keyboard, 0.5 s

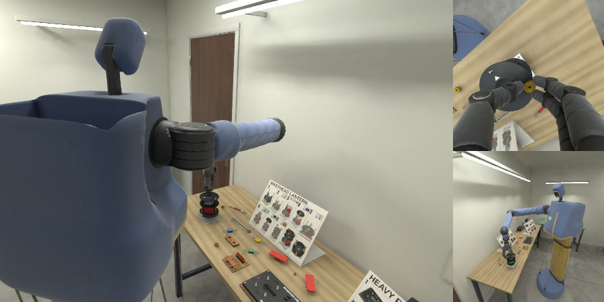R -90 750 1467, 0 100 0, 14 0 99, 15, tips 0 -20 177, 15 18 178, -15 17 178. Base. Camera 1780, 1 32 95, 100 -3 0

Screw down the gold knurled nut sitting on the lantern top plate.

> d1 r5 w1 q49 z10 thumb 0 -5 0 index 0 6 0 middle 0 6 0
